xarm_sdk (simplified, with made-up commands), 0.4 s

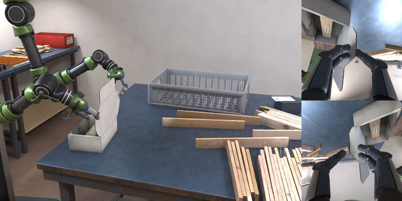R 546 -202 206, 32 63 -71, -89 46 1, 29, tips 0 -23 146, 12 23 147, -12 23 146. L 585 139 189, 20 -68 -70, 96 28 0, 10, tips 0 15 145, 12 -11 147, -12 -12 147. Base. Camera 909 -1401 717, -9 94 -34, 100 10 -1
right.set_servo_cartesian([546.4, -202.1, 206.0, 179.6, 44.8, -118.0])
right.set_gripper_position(196)
right.move_thumb(0.0, -23.2, 145.5)
right.move_index(11.5, 23.1, 146.6)
right.move_middle(-11.5, 23.1, 146.3)
left.set_servo_cartesian([585.2, 139.0, 188.6, -179.8, 45.2, 106.5])
left.set_gripper_position(65)
left.move_thumb(0.0, 15.3, 145.0)
left.move_index(11.5, -10.9, 146.8)
left.move_middle(-11.5, -12.1, 146.5)
base.move(0.0, 0.0, 0.0)

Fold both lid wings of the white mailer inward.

right.set_servo_cartesian([552.4, -187.1, 189.4, 179.6, 44.8, -117.9])
right.set_gripper_position(103)
right.move_thumb(0.0, -15.2, 145.5)
right.move_index(11.5, 15.3, 146.6)
right.move_middle(-11.5, 16.8, 146.3)
left.set_servo_cartesian([585.2, 139.0, 188.7, -179.8, 45.3, 106.6])
left.set_gripper_position(0)
left.move_thumb(0.0, 9.9, 144.7)
left.move_index(11.5, -4.2, 145.8)
left.move_middle(-11.5, -8.2, 145.9)
base.move(0.1, 0.1, 0.0)
